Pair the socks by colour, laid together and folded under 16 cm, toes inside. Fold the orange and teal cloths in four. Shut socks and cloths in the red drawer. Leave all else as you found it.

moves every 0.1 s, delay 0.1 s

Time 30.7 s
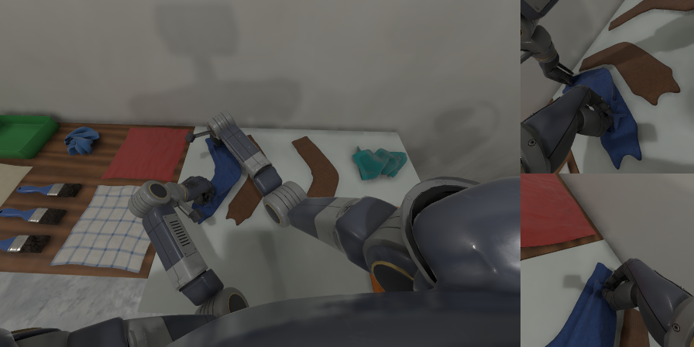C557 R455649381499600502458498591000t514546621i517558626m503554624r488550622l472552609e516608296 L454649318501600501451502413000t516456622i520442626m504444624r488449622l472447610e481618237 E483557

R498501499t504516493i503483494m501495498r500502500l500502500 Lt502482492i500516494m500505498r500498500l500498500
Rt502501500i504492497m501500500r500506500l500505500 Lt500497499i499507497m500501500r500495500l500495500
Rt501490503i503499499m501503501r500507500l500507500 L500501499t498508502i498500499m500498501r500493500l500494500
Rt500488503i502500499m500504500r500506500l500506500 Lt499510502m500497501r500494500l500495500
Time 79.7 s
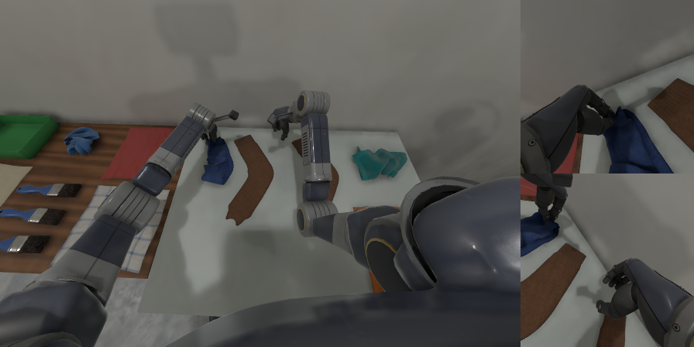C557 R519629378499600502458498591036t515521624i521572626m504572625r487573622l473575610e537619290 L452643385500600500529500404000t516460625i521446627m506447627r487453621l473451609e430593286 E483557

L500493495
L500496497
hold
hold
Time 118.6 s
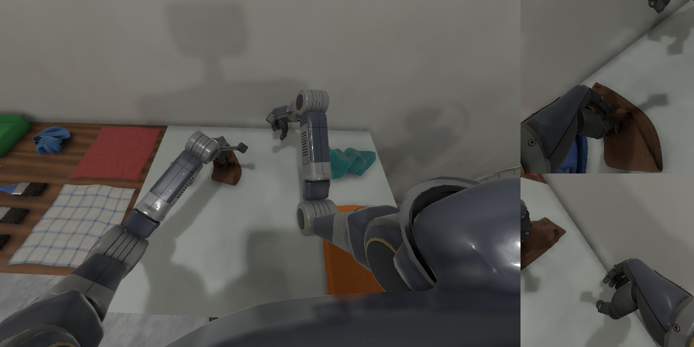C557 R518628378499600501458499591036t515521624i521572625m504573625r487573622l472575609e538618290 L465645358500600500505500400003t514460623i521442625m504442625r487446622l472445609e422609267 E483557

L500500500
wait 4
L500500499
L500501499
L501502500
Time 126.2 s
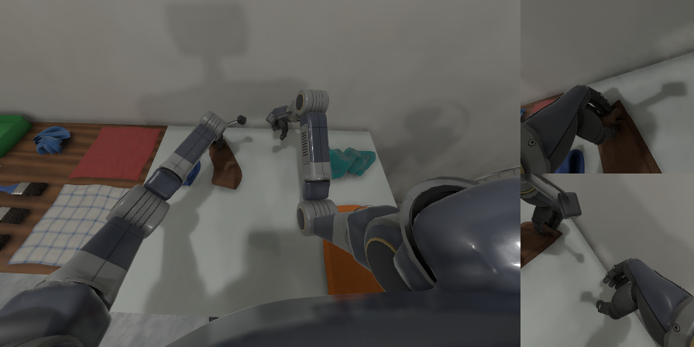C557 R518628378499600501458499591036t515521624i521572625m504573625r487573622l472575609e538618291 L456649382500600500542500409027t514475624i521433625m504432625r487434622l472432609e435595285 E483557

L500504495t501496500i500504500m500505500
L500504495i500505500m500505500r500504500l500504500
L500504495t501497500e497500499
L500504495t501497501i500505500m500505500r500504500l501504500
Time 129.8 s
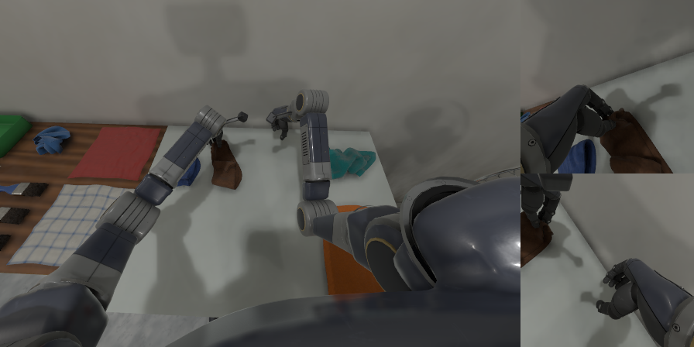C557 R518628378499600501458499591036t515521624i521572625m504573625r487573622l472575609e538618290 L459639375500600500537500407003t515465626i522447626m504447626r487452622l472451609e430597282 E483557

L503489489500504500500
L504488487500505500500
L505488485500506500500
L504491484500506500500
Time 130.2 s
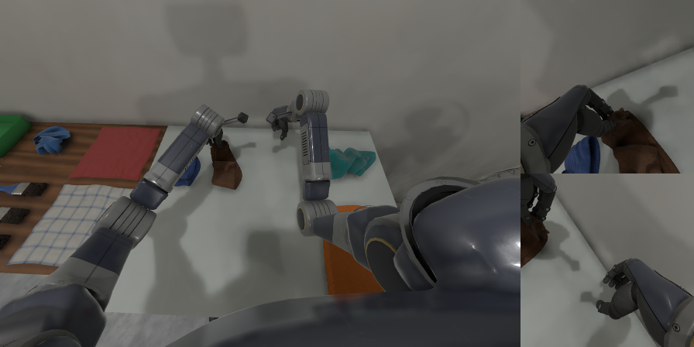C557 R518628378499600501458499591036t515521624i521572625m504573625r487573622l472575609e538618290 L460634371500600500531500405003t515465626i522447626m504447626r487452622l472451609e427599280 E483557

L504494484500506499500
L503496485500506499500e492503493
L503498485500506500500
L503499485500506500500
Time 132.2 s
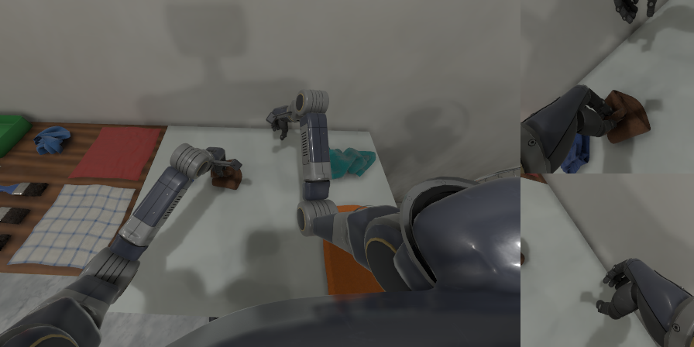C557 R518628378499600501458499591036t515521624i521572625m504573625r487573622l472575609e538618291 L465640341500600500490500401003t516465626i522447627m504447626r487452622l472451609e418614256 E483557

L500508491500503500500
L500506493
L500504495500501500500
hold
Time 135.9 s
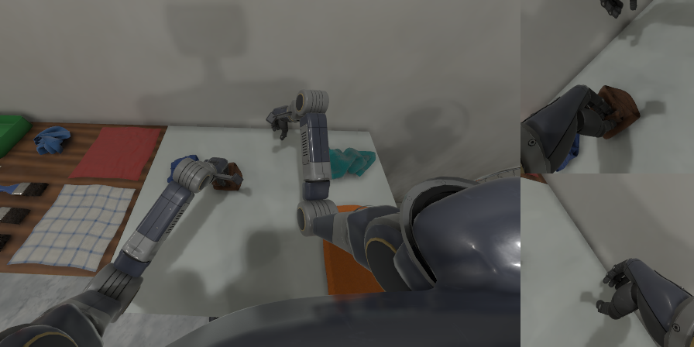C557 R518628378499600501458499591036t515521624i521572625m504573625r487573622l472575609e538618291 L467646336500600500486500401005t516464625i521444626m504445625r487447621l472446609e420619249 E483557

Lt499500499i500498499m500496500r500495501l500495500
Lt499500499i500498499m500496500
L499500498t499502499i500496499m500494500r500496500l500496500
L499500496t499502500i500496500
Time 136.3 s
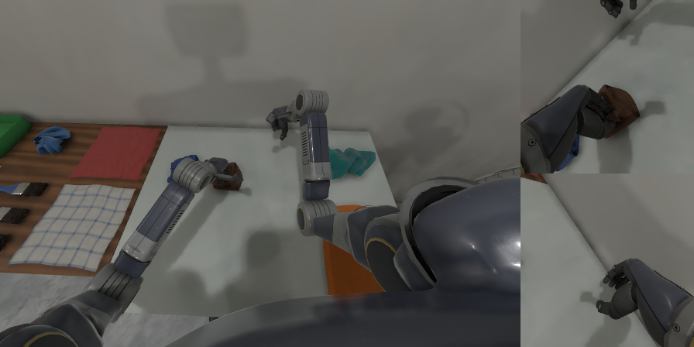C557 R518628378499600501458499591036t515521624i521572625m504573625r487573622l472575609e538618291 L467646336500600500486500401009t515465624i521441625m504441625r487441622l472439609e420619249 E483557

L500500496t499505500i499494500m500493501r500496500l500496500
L500500497t500503500
L500500497t501504500i500494500m500493501r500496500l500496500
L500500496
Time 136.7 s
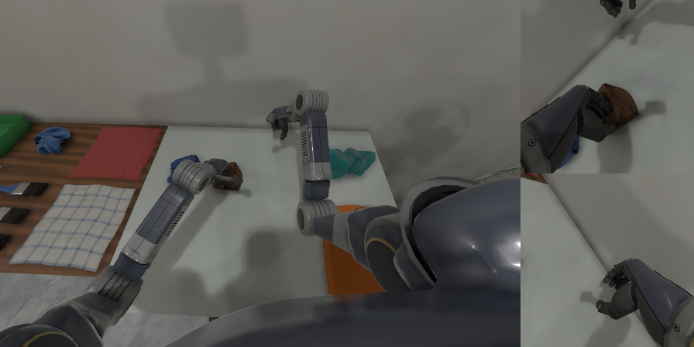C557 R518628378499600501458499591036t515521624i521572625m504573625r487573622l472575609e538618291 L467646335500600500486500401019t514469624i520436624m504435625r487437622l472435609e420619247 E483557

L500500496t500504500i500494500m500493500r500495500l500496500
L500500497
L499500497t500505500i500495501m500494500r500496500l500495500
L499500497
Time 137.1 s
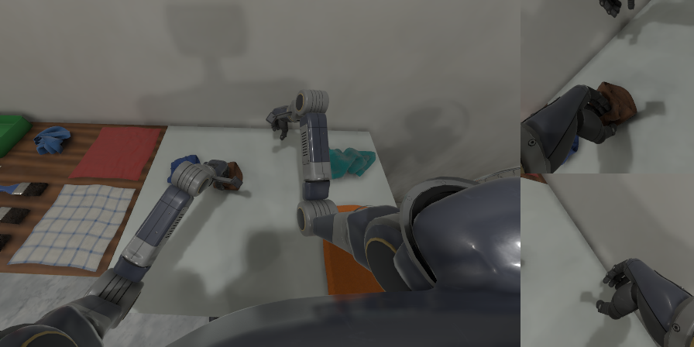C557 R518628378499600501458499591036t515521624i521572625m504573625r487573622l472575609e538618291 L467646334500600500486500401029t515473624i521429624m504429625r487432622l472431609e421620246 E483557

L500500497
L500500497
Lt500499500i500502500m500501500l500501500
L500497498t500499500i500504500m500504500
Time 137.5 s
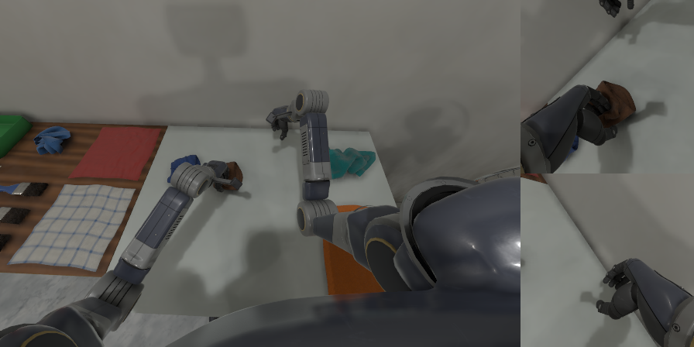C557 R518628378499600501458499591036t515521624i521572625m504573625r487573622l472575609e538618291 L466646333500600500486500401035t515476624i521427625m504426625r487430621l472427609e421620245 E483557

L500494498500501500500
L500489497500502500500t500498500i500501500m500499500r500503500l500502500
L500485495500502500500t501492499i500503499m500499500l500503500
L500481495500502500500t500499500i500501500m500500501r500504500l501504500e493495507
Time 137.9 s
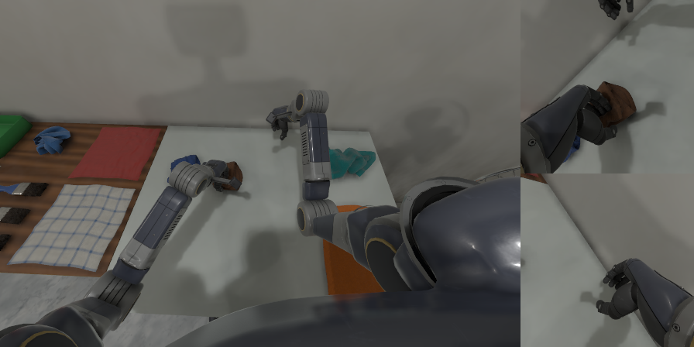C557 R518628378499600501458499591036t515521624i521572625m504573625r487573622l472575609e538618291 L466644332500600500485500401031t515475624i521430625m504429625r487430621l472429609e421620245 E483557

L500480495500503500500t500497499i500503499m500503500e492494508
L500481495500503500500t499505500i500499500r500497500l500497500e493494508
L500483495500502500500t500504501e494495507
L500487496500502500500
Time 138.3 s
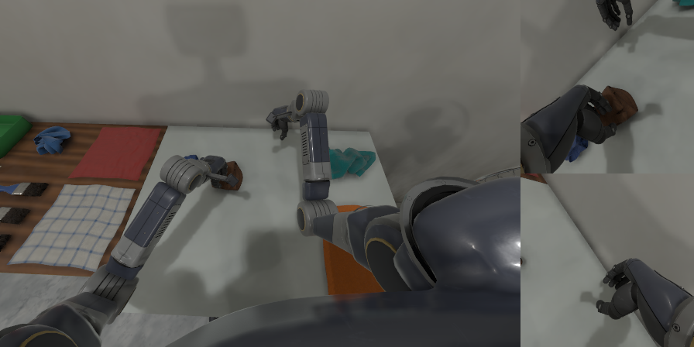C557 R518628378499600501458499591036t515521624i521572625m504573625r487573622l472575609e538618291 L466636330500600500481500402026t515472623i521432625m504430625r487433621l473431609e418618248 E483557

L500492497
L500496498
hold
hold
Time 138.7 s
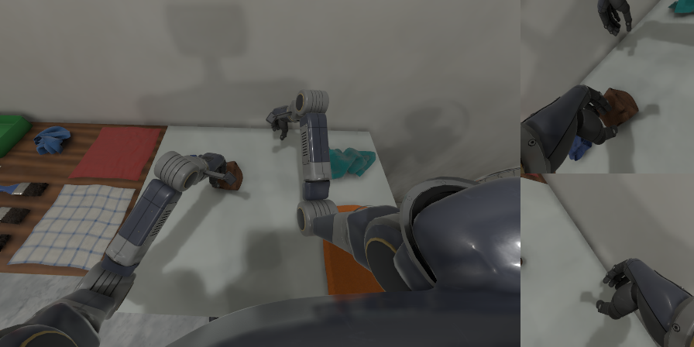C557 R518628378499600501458499591036t515521624i521572625m504573625r487573622l472575609e538618291 L466632329500600500479500402030t515476625i521431625m504431625r487430621l472428609e417617250 E483557

hold
R498500498t500501500i500499500r500495500l500495500 L498499500500499500500t500497499i500499500r500502500l500502500
R495500496t500510498i500495499m500497499 L495499502500498500500t500492498i500502500m500501500
R491500494t500503500i500497500m500497500r500497500 L491499504500497500500t500498499i500499500m500499500
R488499493t500507499i500496500m500498500r500498500 L487499505500496500500t500494499i500502500m500501500
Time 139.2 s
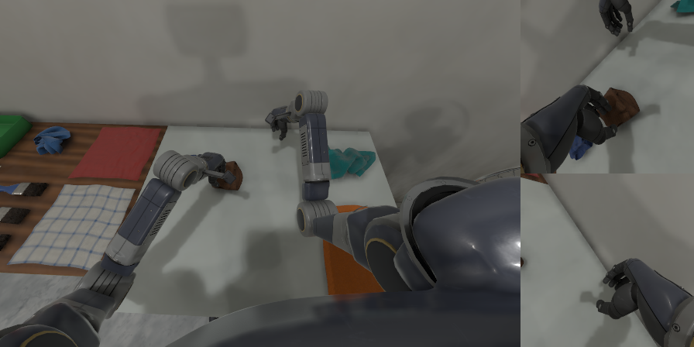C557 R517628378499600501458499591033t515524624i521571625m504572625r487569622l472571609e537619290 L465632330500600500480500402027t515473624i521431625m504431625r487431621l472430609e417617250 E483557

R484499491t501517496i500491498m500495499r500499500 L483498507500494500500t501490498i500505499m500503499
R481500490t500501500i500499500m500499500 L480498508500493500500t501486497i500507499m500504499
R479501489500501499500t501507498i500495499m500496499 L477498509500492500500t499507502i500500501m500501501
R477500488t499490503i500504502m500500501 L476498510500492500500
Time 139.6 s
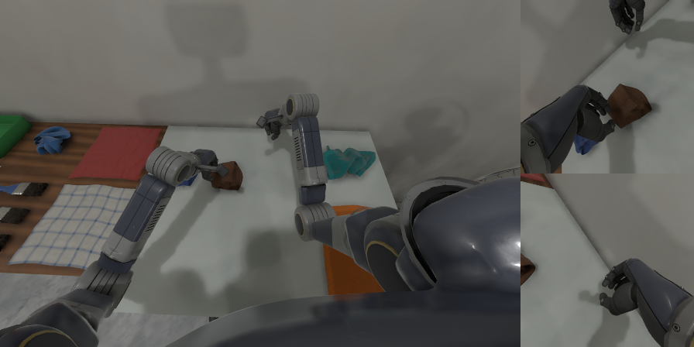C557 R510628374499600501458499591014t516536622i521563624m504567624r487568622l472570609e536620288 L459631333500600500489500401013t516462622i521435624m504433624r487432621l472430609e415616250 E483557

R477500487500501500500i500503501 L475497511501492500500m500499501
R476501486t499492502 L474497512501491500500
R476501487499501500500 L475497512500491501500
R477500488 L476498511500491501500
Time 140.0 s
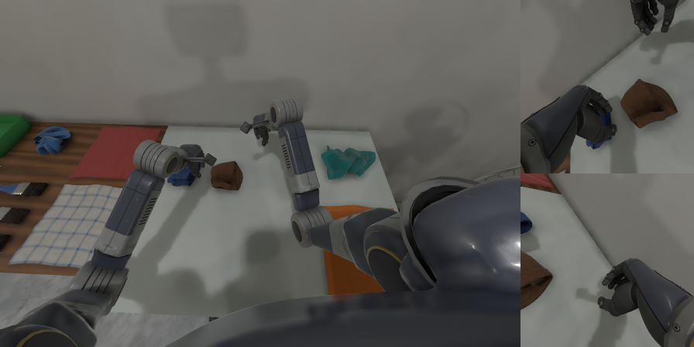C557 R500629369500600501459499591025t515527625i521567626m504567625r487568622l472570609e534621285 L448630338501600500501500400026t515473625i521433626m504433625r487432621l472430609e414615251 E483557

R479500489 L478498510500492500500
R481500489 L479498509500493500500e493494504
R484500490 L482498507500494500500e493494504
R487500492 L486498506501495500500
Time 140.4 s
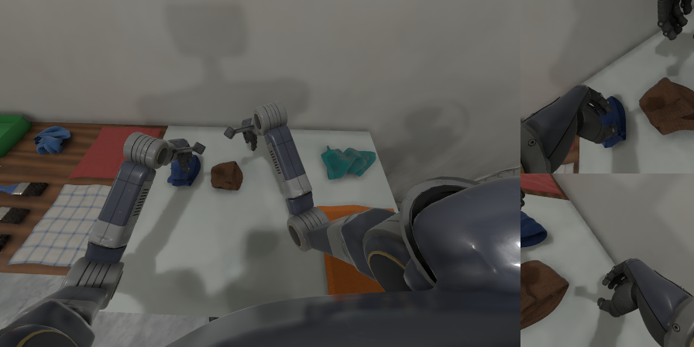C557 R490629364500600500460500592026t515526625i521567626m504567625r487568622l472570609e532621284 L438630343500600500514500401026t514474625i521433626m504433625r487432621l472430609e412613253 E483557

R491500494 L490498504501496500500
R494499496 L494499502
L498499501500499501500
hold
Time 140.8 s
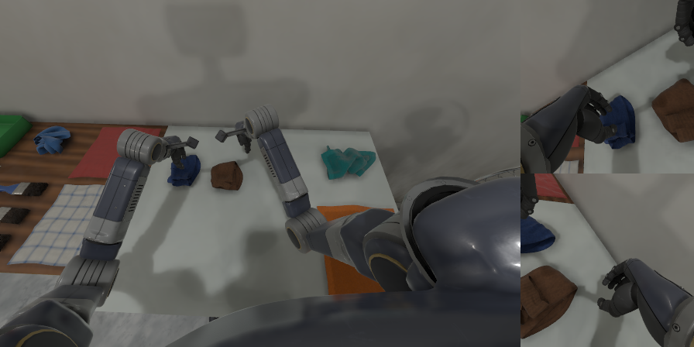C557 R486629362500600500460500592026t515526625i521567626m504567625r487568622l472570609e531621283 L433629345500600500519500402026t514474625i521433626m504433625r487432621l472430609e410612253 E483557

R501500499500501500500 L501499499500500500500
hold
hold
hold
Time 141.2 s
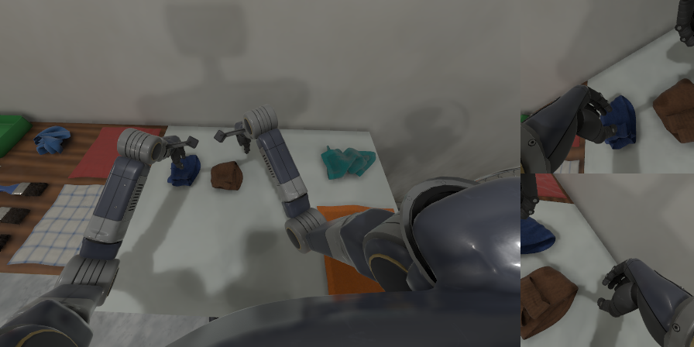C557 R486629362500600500461500592026t515526625i521567626m504567625r487568622l472570609e531621283 L432629345500600500520500402026t514474625i521433626m504433625r487432621l472430609e410612254 E483557

B496496497
B489490492
B480483486
B473476480
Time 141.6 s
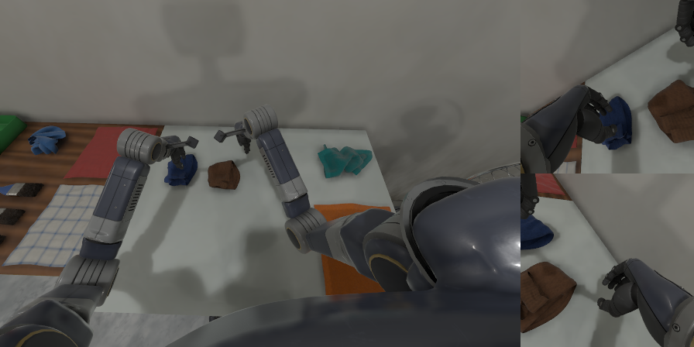C557 R486630361501600500461500592026t515526625i521567626m504567625r487568622l472570609e531621283 L433630345501600500520500402026t514474625i521433626m504433625r487432621l472430609e411612253 E483557

R504498498 B466470475
B460466471
B455462468
B452459466
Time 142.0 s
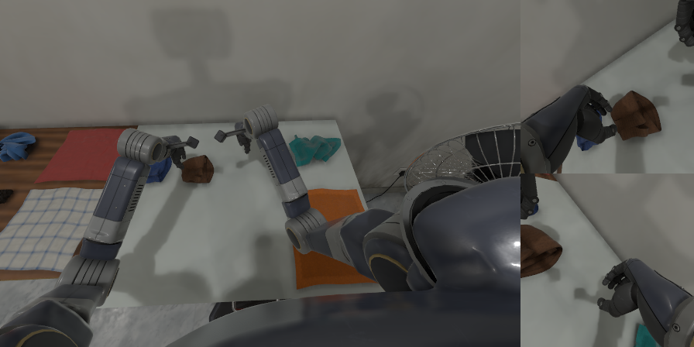C557 R486629362500600500461500592026t515526625i521567626m504567625r487568622l472570609e528621284 L433629345500600500520500402026t514474625i521433626m504433625r487432621l472430609e408612253 E483557

B449457464
B448457463
B449458464
B451459465
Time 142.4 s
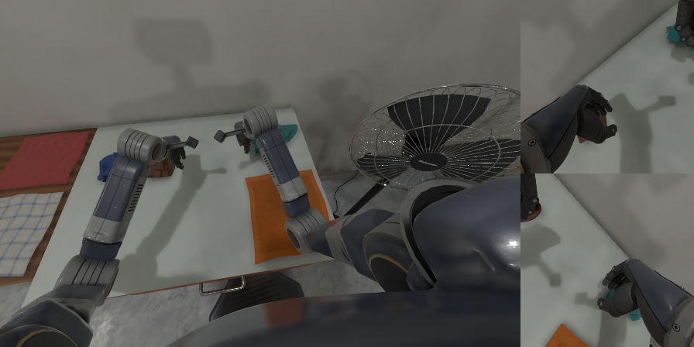C557 R486629362500600500461500592026t515526625i521567626m504567625r487568622l472570609e527621285 L432629345500600500520500402026t514474625i521433626m504433625r487432621l472430609e406612254 E483557

B455461467
B459465470
B465470475
B471475479
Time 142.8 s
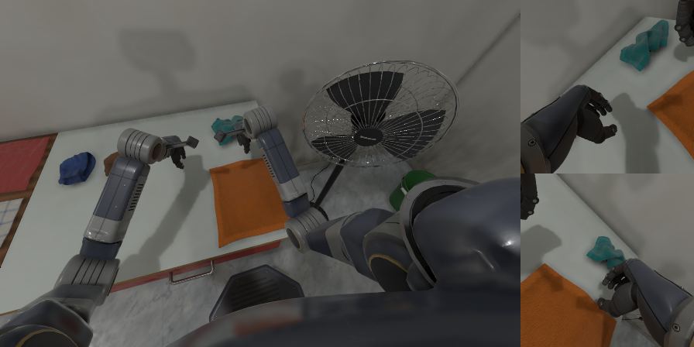C557 R485629362500600500461500592026t515526625i521567626m504567625r487568622l472570609e527621285 L432629345500600500520500402026t515474625i521433626m504433625r487432621l472430609e407612254 E483557

B478481484
B486488490
hold
hold
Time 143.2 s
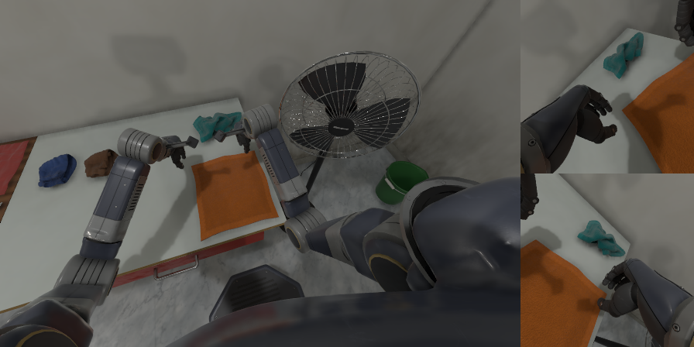C557 R485629363500600500461499592026t515526625i521567626m504567625r487568622l472570609e529621284 L432629346500600500520500402026t515474625i521433626m504433625r487432621l472430609e409612255 E483557

hold
hold
hold
hold
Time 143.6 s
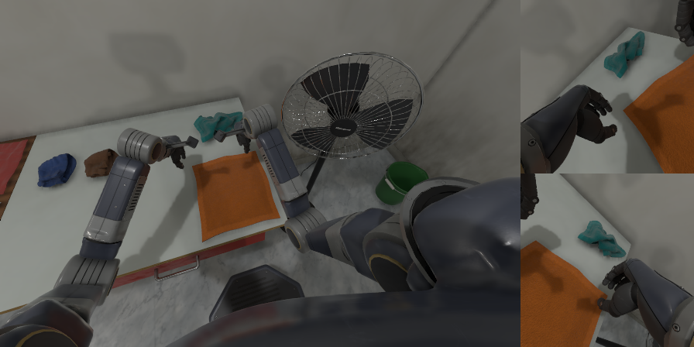C557 R486629362500600500461500592026t515526625i521567626m504567625r487568622l472570609e531621283 L433629345500600500520500402026t515474625i521433626m504433625r487432621l472430609e411611253 E483557

hold
hold
hold
hold
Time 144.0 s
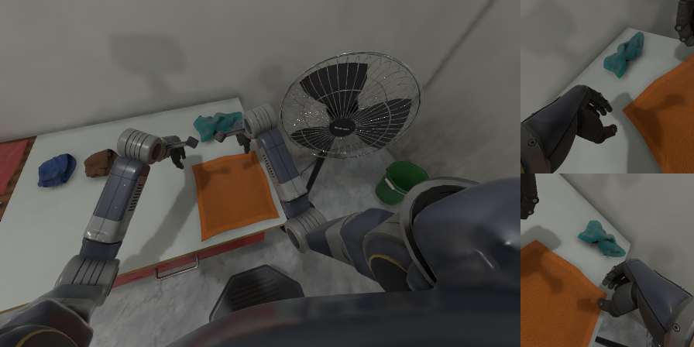C557 R486629362500600500461500592026t515526625i521567626m504567625r487568622l472570609e531621283 L432629345500600500520500402026t515474625i521433626m504433625r487432621l472430609e410612254 E483557

E502500
E516500
E543500
E569500
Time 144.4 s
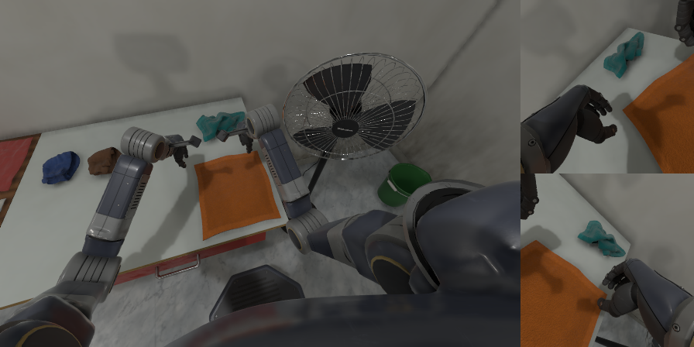C557 R490629362500600500464500593026t515526625i521567626m504567625r487568622l472570609e533621282 L436629348500600500516500401026t515474625i521433626m504433625r487432621l472430609e411612257 E485557

E580500
E569500
hold
hold
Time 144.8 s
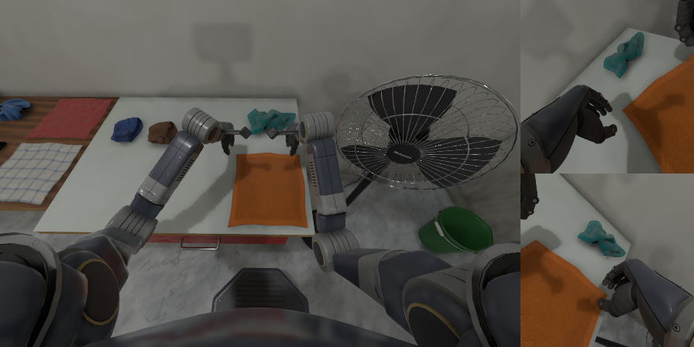C557 R531629359500600500494500600026t515526625i521567626m504567625r487568622l472570609e547621270 L475629361500600500486500401026t515474625i521433626m504433625r487432621l472430609e424612282 E503557

hold
hold
hold
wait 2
R501501500t500501500i500499500m500499500 L502501500t500499500r500501500
